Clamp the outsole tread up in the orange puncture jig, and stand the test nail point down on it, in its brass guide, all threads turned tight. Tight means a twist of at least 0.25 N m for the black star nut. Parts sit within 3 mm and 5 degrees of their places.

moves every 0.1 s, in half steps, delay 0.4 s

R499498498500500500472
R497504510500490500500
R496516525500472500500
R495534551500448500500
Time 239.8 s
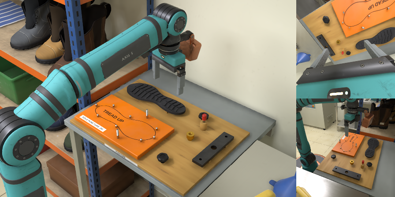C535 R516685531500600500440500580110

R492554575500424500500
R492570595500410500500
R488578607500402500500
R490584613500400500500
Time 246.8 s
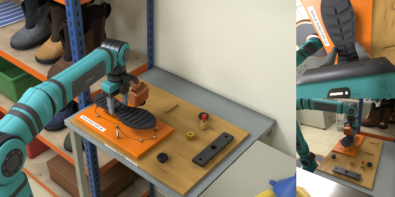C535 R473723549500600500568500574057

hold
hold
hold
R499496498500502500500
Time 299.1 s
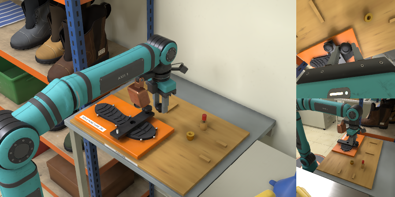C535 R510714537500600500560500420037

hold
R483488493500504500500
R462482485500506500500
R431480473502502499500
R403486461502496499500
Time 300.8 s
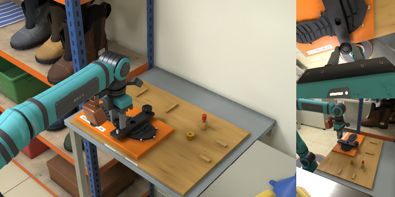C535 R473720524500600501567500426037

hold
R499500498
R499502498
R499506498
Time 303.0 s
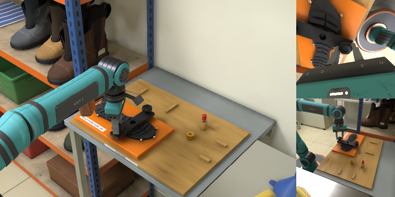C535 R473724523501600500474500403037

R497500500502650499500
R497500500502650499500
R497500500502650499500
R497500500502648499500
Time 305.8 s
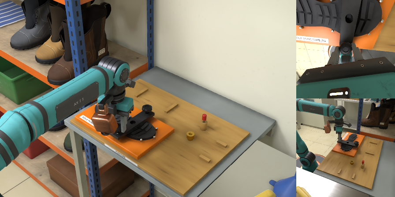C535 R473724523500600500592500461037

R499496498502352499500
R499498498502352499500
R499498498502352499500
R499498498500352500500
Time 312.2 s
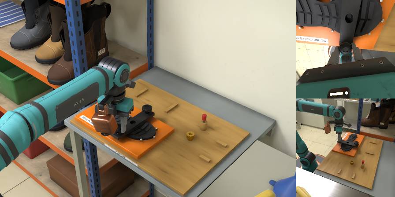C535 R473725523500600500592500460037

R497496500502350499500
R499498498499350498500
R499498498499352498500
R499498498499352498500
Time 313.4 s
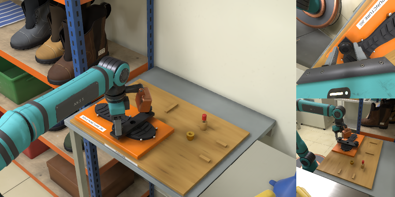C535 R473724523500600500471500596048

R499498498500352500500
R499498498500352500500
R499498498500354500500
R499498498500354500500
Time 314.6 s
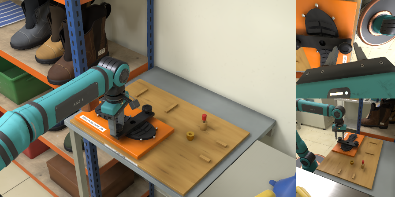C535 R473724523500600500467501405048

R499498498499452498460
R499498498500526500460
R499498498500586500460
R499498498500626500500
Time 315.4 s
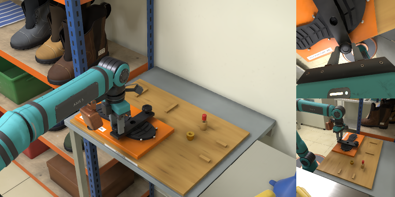C535 R473724523500600500551500414037

R499498498501648502500
R499498498501648502500
R499498498501648502500
R499498498502648499500
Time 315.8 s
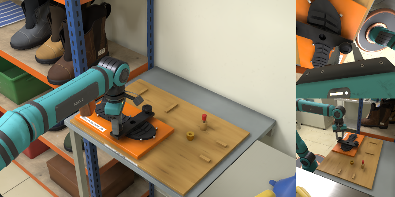C535 R473724523500600500473500404037

R499498498502648499500
R499498498502648499500
R499498498502648499500
R499498498502648499500
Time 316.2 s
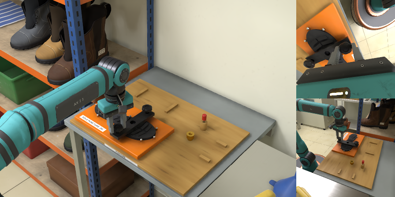C535 R473724523500600500411500455037

R499498498502648499500
R499498498502648499500
R497498500502648499500
R497498500502648499500
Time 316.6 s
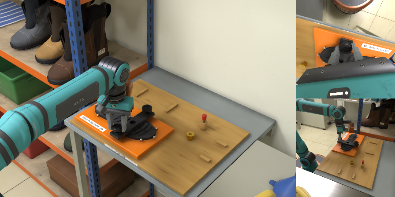C535 R473724523500600500407500536037

R497498500502648499500
R497498500502648499500
R497498500502648499500
R497496500502648499500
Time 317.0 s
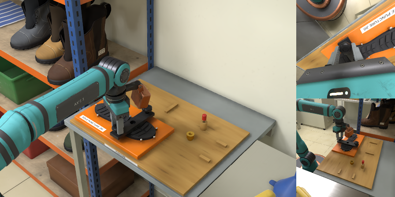C535 R473724523500600500465500594037

R497496500502648499500
R497496500502648499500
R497496500502648499500
R497496500500648500500
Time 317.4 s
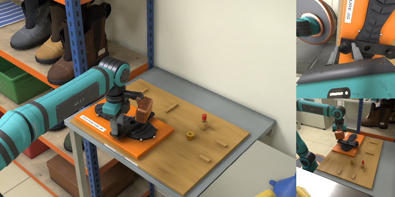C535 R473724523500600500546500589037

R497496500500640500500
R497496500500602500500
hold
hold
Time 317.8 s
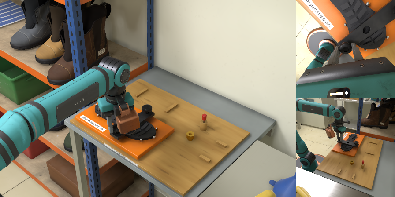C535 R473725523500600500597500525037

hold
hold
hold
R497496500499454498511
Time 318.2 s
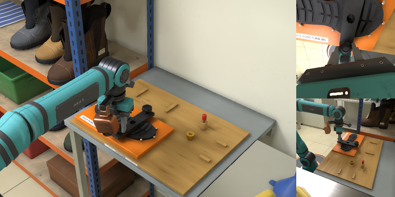C535 R473725523500600500593500463037

R497496500499406498500
R499498498500370500500
R499498498500356500500
R499498498500354500500
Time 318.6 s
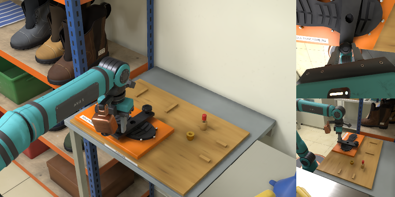C535 R473725523500600500592500461037

R499498498502352499500
R499498498502352499500
R499498498502352499500
R499498498499352498500
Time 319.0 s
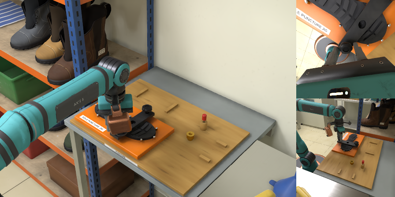C535 R473724523500600500598500519048

R499498498499352498500
R499498498499352498500
R499498498500352500500
R499498498500352500500
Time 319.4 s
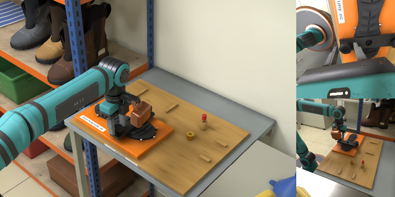C535 R473724523500600500551500586048

R499498498500352500500
R499498498500352500500
R499498498500352500500
R499498498501354502500
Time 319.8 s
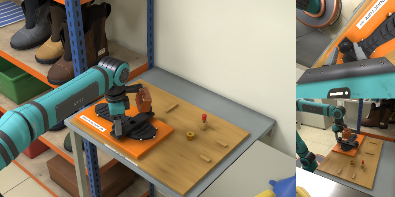C535 R473724523500600500470500596048

R499498498501354502500
R499498498500352500500
R499498498500352500500
R499498498500352500500
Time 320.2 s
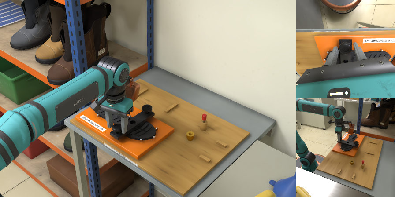C535 R473724523501600500409501542048

R499498498500352500500
R499498498500352500500
R497498500500352500500
R497498500500352500500
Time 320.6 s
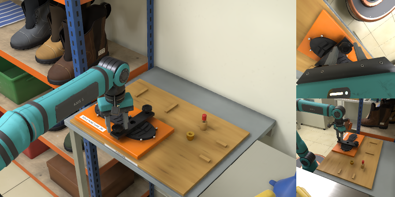C535 R473724523500600500408500461048

R499498498500352500500
R499498498499352498500
R499498498499360498500
R499498498499398498500
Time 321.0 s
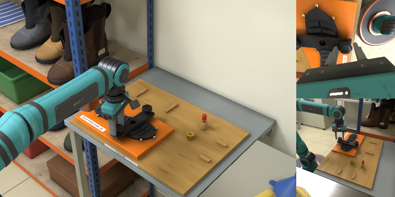C535 R473724523500600500467501405048

R500498500500452500460
R500498500500526500460
R497498500500586500460
R499498498500626500490
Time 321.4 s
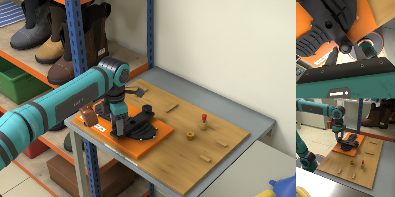C535 R473724523500600501548500412048

R499498498500642500490
R499498498500646500490
R499498498500648500500
R499498498500648500500
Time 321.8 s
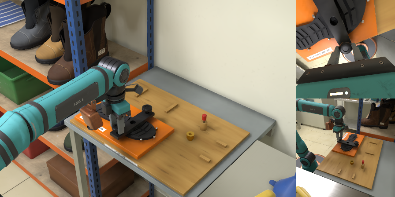C535 R473724523500600500552500414037

R499498498501648502500
R499498498501648502500
R499498498500648500500
R499498498500648500500
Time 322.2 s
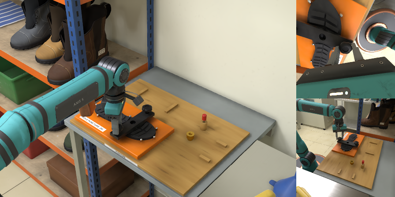C535 R473724523500600500474500404037

R499498498500648500500
R499498498500648500500
R499498498500648500500
R498498497500648500500
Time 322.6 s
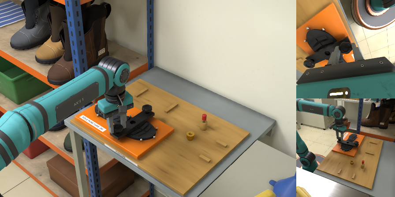C535 R473724523500600500411500455037

R498498497500648500500
R498498497500648500500
R496498498501648502500
R497498500501648502500
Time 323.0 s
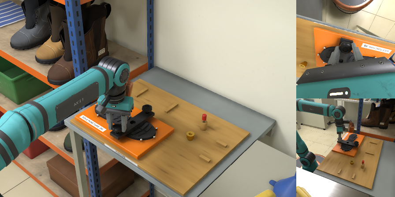C535 R473724523500600500407500536037

R497498500501648502500
R497498500500648500500
R497498500500648500500
R497498500502648499500
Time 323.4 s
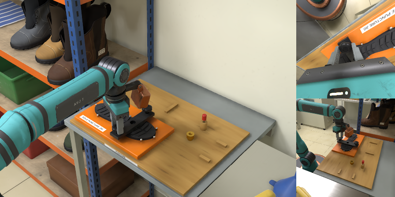C535 R473724523500600500465500593037

R497498500502648499500
R497496500502648499500
R497496500502648499500
R497496500502648499500
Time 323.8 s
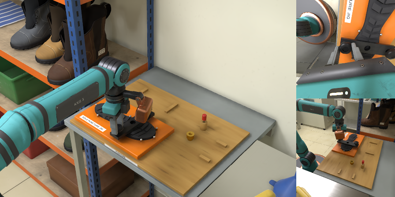C535 R473724523500600500546500589037

R497496500502640499500
R497496500502602499500
R497496500502558499500
hold
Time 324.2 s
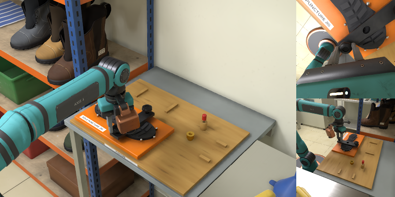C535 R473725523500600500597500526037

hold
hold
hold
R497496500502454499511
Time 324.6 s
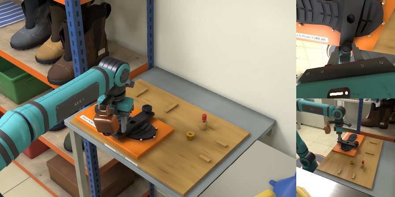C535 R473725523500600500593500463037

R497496500502408499500
R499498498502372499500
R499498498499360498500
R499498498499356498500
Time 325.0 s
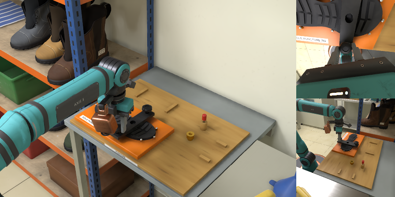C535 R473725523500600500592500460037

R499498498499356498500
R499498498500356500500
R499498498500356500500
R499498498502356499500
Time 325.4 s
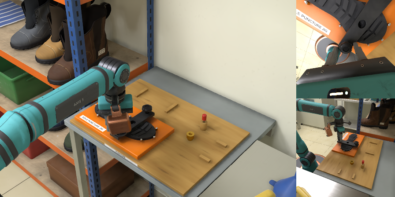C535 R473724523500600500598500518048

R499498498502356499500
R499498498502356499500
R499498498500356500500
R499498498500356500500
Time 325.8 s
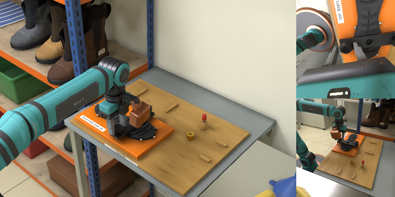C535 R473724523500600500555500584048

R499498498500356500500
R499498498500356500500
R499498498500356500500
R499498498500356500500
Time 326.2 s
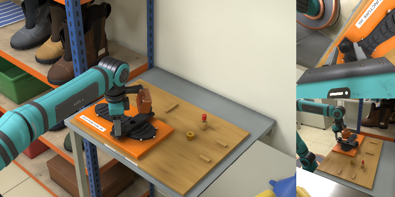C535 R473724523500600500476500597048

R499498498500356500500
R499498498500356500500
R499498498500356500500
R499498498500356500500
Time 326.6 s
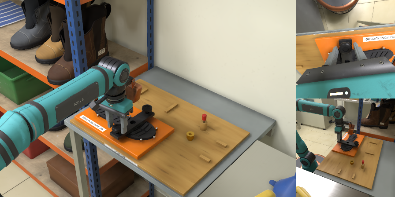C535 R473724523500600500413500549048

R499498498500356500500
R499498498500356500500
R497498500500356500500
R498498501500356500500
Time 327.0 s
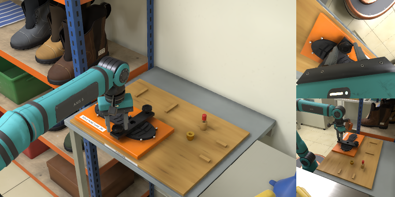C535 R473724523501600500404500470048

R500498500500356500500
R499498498500358500500
R499498498499364498500
R499498498499402498500
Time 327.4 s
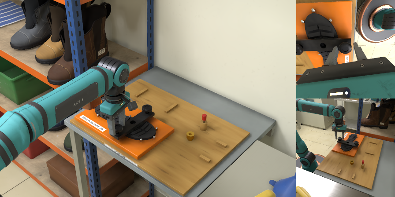C535 R473724523501600500456501410048

R499498498499452498460
R499498498500522500460
R497498500500578500460
R499498498500614500500
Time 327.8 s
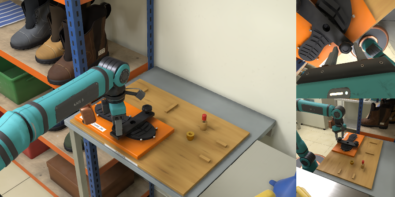C535 R473724523500600501534501406048

R499498498501628502500
R499498498501634502500
R499498498501634502500
R499498498501634502500
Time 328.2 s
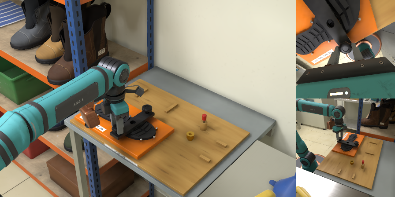C535 R473724523501600500539500408037

R499498498501634502500
R499498498501636502500
R499498498501636502500
R499498498501634502500
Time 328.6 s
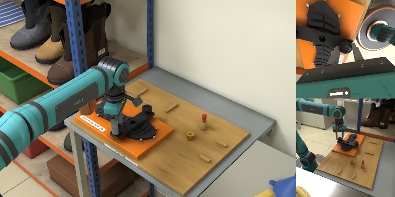C535 R473724523501600500467500405037

R499498498503634500500
R497498500503634500500
R497498500502636499500
R497498500500636500500
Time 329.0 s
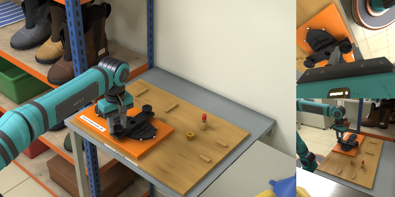C535 R473724523500600500411500454037

R499498498500634500500
R499498498502634499500
R499498498502634499500
R499498498502636499500
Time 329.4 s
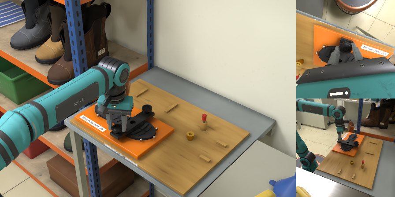C535 R473724523500600500404500528037

R499498498502628499500
R497498500502594499500
hold
hold
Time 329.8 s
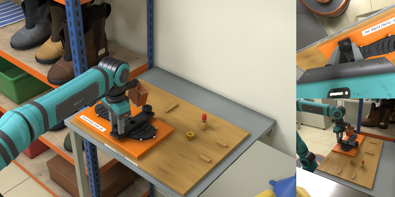C535 R473724523500600500450500586037

hold
hold
hold
R499498498502544499500
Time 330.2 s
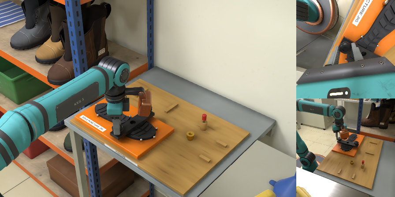C535 R473724523500600500505500600037

R499498498502588499500
R499498498502624499500
R497498500502630499500
R497498500502596499500
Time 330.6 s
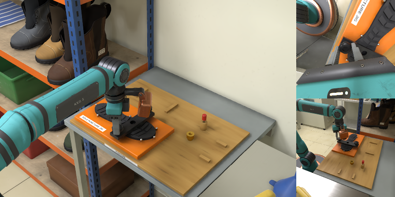C535 R473724523500600500507500600037

R497496500502556499500
hold
hold
hold
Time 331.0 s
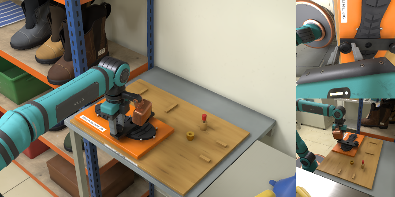C535 R473724523500600500558500581037

hold
R499496498502502499514
hold
hold
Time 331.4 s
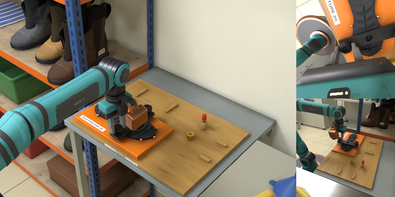C535 R473724523500600500575500566037

hold
R499490498
R497474500
R500456500
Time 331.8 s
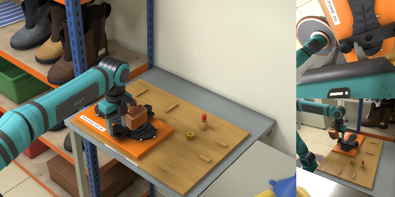C535 R473724523500600500576500565051

R503444505
R511444512500488500505
R520450520500464500500
R525460529500434500500
